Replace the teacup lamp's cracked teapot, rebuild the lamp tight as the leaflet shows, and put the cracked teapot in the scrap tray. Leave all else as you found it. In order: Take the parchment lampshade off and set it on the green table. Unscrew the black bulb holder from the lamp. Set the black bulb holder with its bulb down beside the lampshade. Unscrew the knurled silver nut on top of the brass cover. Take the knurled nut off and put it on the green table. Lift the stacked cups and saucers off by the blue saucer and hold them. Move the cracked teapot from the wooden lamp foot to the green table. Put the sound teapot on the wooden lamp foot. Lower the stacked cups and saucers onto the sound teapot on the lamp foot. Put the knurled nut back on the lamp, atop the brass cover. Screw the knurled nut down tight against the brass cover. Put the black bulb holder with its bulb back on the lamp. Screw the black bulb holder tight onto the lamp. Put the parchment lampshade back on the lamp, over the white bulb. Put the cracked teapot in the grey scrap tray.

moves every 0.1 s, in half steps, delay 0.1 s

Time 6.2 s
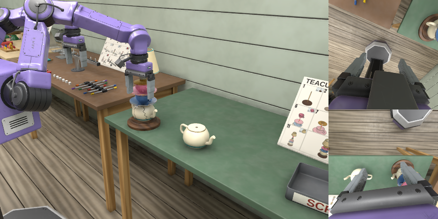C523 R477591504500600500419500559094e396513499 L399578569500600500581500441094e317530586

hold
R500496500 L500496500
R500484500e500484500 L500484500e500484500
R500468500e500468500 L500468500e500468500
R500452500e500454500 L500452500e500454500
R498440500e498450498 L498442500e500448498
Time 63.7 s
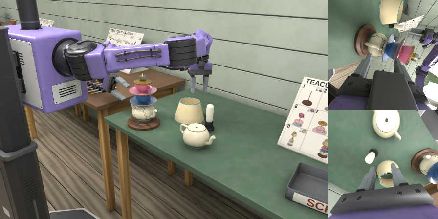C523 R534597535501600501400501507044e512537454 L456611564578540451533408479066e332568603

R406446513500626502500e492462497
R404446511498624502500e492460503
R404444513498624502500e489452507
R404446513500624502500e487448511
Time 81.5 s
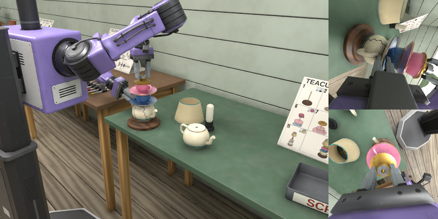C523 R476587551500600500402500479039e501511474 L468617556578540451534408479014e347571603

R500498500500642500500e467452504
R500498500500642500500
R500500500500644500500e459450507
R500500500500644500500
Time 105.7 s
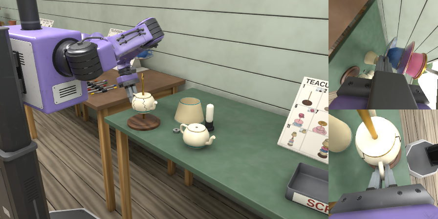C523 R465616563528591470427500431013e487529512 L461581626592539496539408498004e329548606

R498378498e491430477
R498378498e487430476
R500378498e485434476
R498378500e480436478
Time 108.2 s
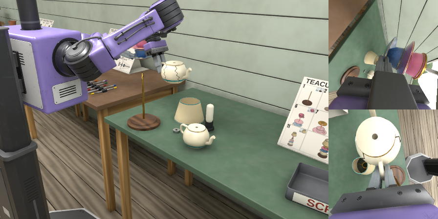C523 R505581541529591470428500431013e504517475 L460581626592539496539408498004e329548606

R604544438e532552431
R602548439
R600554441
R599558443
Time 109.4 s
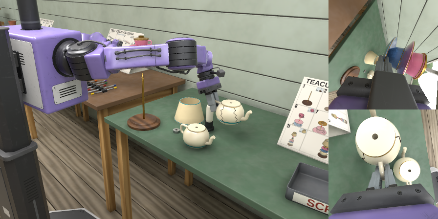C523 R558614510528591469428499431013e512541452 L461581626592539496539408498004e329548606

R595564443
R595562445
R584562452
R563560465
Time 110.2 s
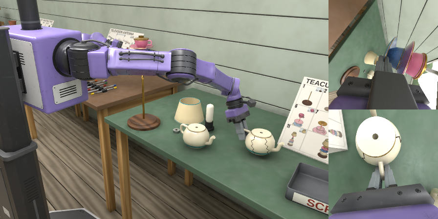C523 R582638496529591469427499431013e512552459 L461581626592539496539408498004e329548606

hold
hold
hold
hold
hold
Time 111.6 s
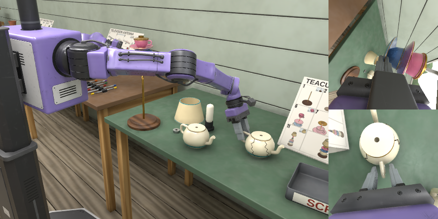C523 R580629497530591470428501431034e512548456 L461581626592539496539408498004e329548606

R421430519
R396444524e494478451
R384452529e493488457
R380458530
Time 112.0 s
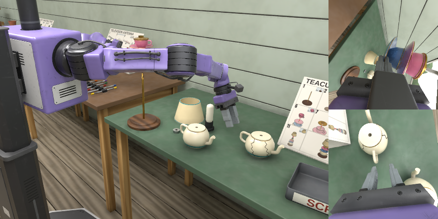C523 R565619501530591470428501430034e511543446 L460581626592539496539408498004e329548606

R378464530
R378474530
R376486530
R378504530
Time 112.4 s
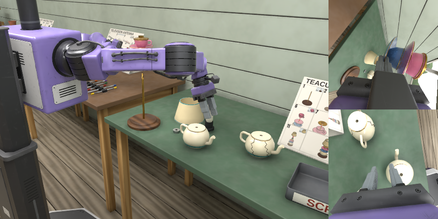C523 R543614507530591470428501430034e511541444 L460581626592539496539408498004e329548606

R382524528
R398536524e506502533
R421534517
R450524510500500502500
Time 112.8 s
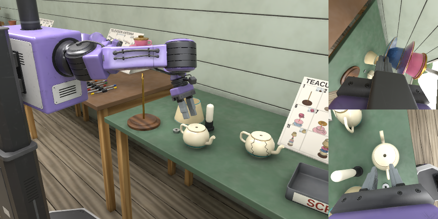C523 R523620512530590470428501430034e511541449 L460581626592539496539408498004e329548606

hold
R490504501
hold
hold
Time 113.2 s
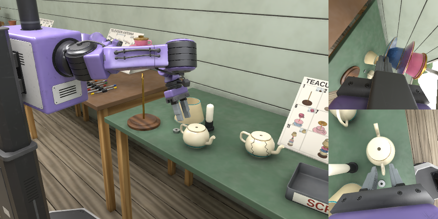C523 R521621512529591470428500430034e512541451 L460581626592539496539408498004e329548606

hold
R502510500
R502524500
R504544502500502500500
R504556504
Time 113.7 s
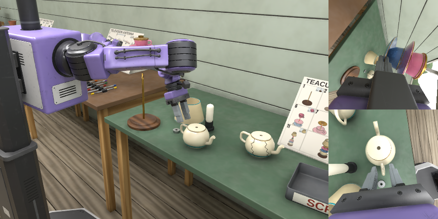C523 R522625512529591470428500431034e512542452 L460581625592539496539408498004e329548606

R504562504
R502558502
R500548500
R498538498e503522508
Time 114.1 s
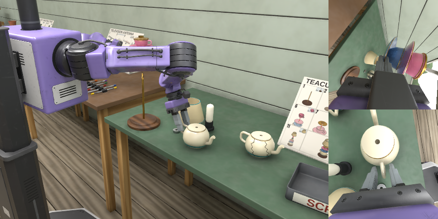C523 R522635513529591469427500431034e512545457 L460581626592539496539408498004e329548606

R498522498e498516502
hold
hold
hold
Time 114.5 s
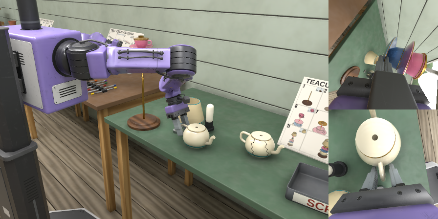C523 R522638513529591469428500431034e512547457 L460581626592539496539408498004e329548606

R500498500500500500466
hold
hold
hold
hold
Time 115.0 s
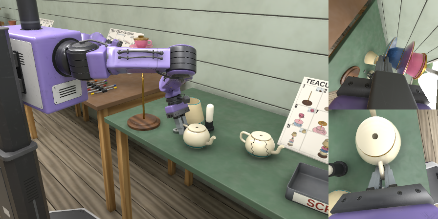C523 R522638513529591469427500431013e513547457 L460581626592539496539408498004e329548606

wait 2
R500486498
R500472498
R500446500
R498424500
R498410500
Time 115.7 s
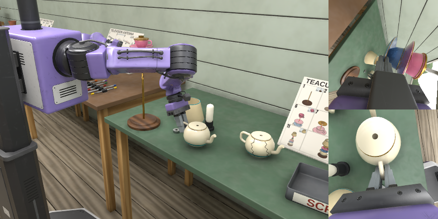C523 R523631513529591470427500431013e512543454 L461581626592539496539408498004e329548606

R498410500
R500426498e496480481
R500446498e497488488
R500470498
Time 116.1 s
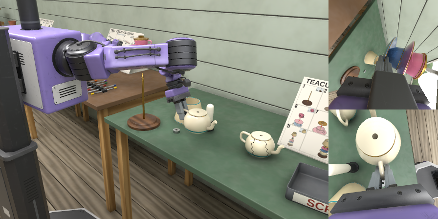C523 R522617513528591470427500431013e512540450 L461581626592539496539408498004e329548606

hold
R498494500
hold
hold
R489486507498500498500
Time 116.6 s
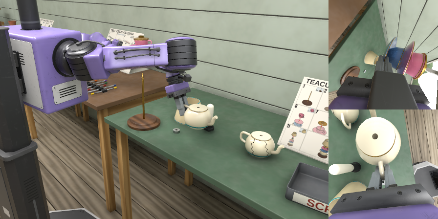C523 R522616513528591470427500431013e511539450 L461581626592539496539408498004e329548606

R478474518
R460454534
R444438546
R435426555e495458556
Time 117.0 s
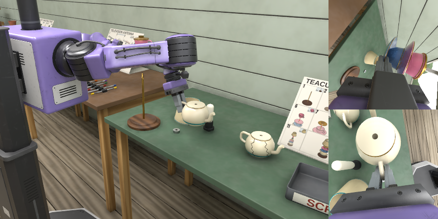C523 R518611517529591469427500431013e511535455 L461581625592539497539408498004e329548606

R429420558e491452561
R428420560e484444569
R426418562e475436574
R426418562e469436571
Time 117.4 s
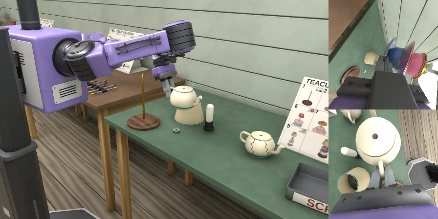C523 R506597528529591469427500431013e509525467 L461581626592539497539408498004e329548606

R424420562
R424422564
R424426566
R420432567e447450574
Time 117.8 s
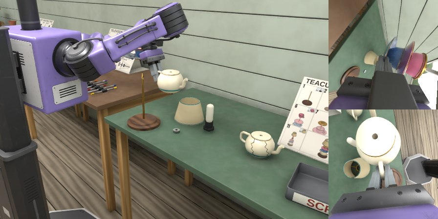C523 R491582541529591469427500431013e501514480 L461581626592539496539408498004e329548606

R417438569e443460574
R413448572e439468577
R413458574
R415472571
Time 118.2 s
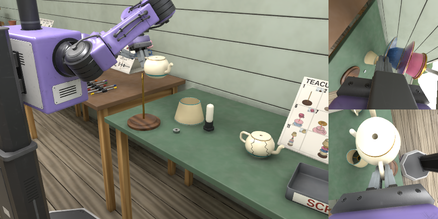C523 R477573552529591469427500431013e490508494 L461581626592539497539408498004e329548606

R424482562
R451502541
R476518519
R496520504
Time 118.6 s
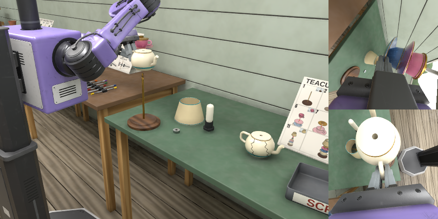C523 R465571563529591469427500431013e482507503 L460581626592539496539408498004e329548606

hold
hold
hold
hold
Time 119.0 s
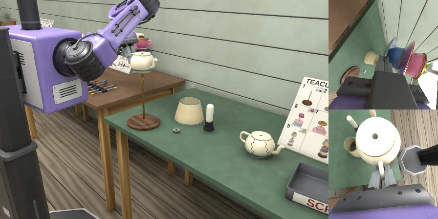C523 R465573563529591469427500431013e482507504 L461581626592539496539408498004e329548606

hold
hold
hold
R498498498
hold
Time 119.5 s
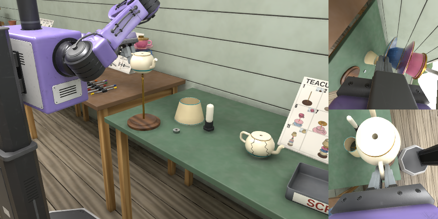C523 R465573563529591469427500431013e482507504 L460581626592539496539408498004e329548606

R498498498498500498500
Re504506500
hold
R498498498
R498506498498500496500
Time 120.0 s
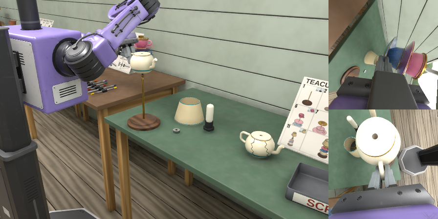C523 R465573563529591469427500431013e482508504 L461581626592539496539408498004e329548606

R498516498496498496500
R498522498496498496500
R498526498
R498526498
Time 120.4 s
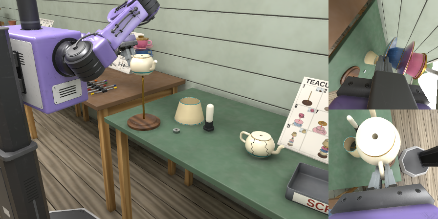C523 R465578563531590468428500431013e482509505 L460581626592539496539408498004e329548606

R500522498
R500512498
R498504498
hold
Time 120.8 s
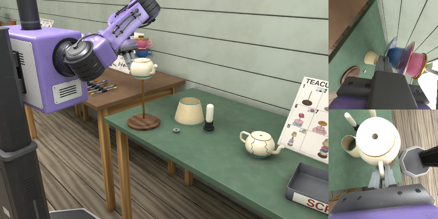C523 R465581563531590468428500431013e483511506 L461581626592539496539408498004e329548606

hold
hold
R500510498e505512505
R500526498
R500548498
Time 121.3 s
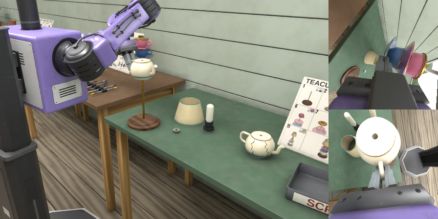C523 R465583563531590469428500431013e484513507 L460581626592539496539408498004e329548606

R500566498
R498578498e510546517
R498584498498500498500
R498586498
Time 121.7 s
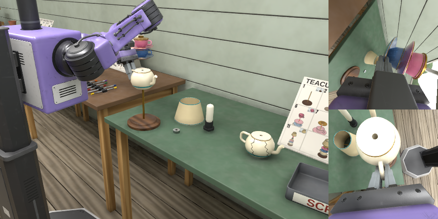C523 R465596563531590468428500431013e486520510 L460581626592539496539408498004e329548606

R500586498
R498586498e506556517
R498586498e506560515
R500586498e500556516
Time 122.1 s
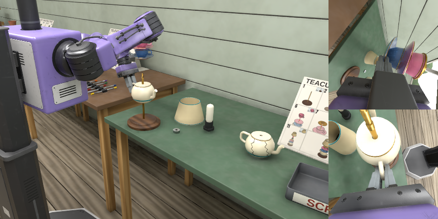C523 R465613563531590468428500431013e487530513 L460581626592539496539408498004e329548606

R500584498e496554516
R498576498e494548513
R498566498e495542509
R500548498e495532507
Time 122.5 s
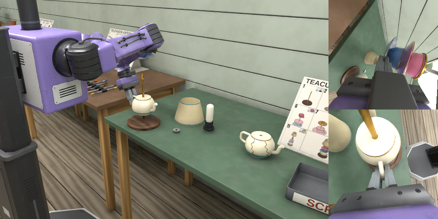C523 R465627563531590468428500431013e486540516 L460581626592539496539408498004e329548606

R500532498e495522505
R500516498e498510502
Re498500502
hold
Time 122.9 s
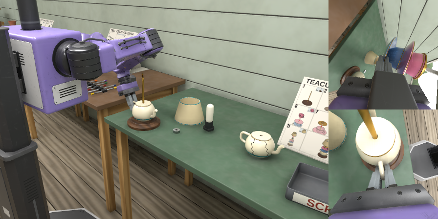C523 R465632563531590468428500431013e486543516 L460581626592539496539408498004e329548606

hold
hold
R500500498500500500530
hold
hold
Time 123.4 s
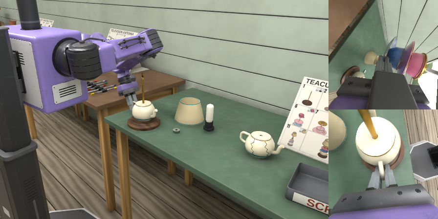C523 R465632563531590468428500431042e486543516 L460581626592539496539408498004e329548606

hold
R498490500
R498472500
R506446501502500500500
